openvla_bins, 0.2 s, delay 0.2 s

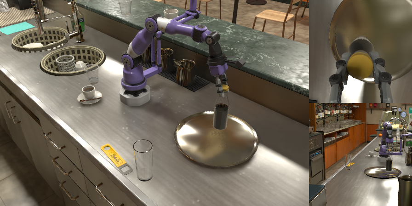R 261 -44 1155, 27 88 39, -59 47 -65, 29. Camera 820, -3 -82 -57

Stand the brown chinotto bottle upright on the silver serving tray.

128 131 130 128 128 128 61
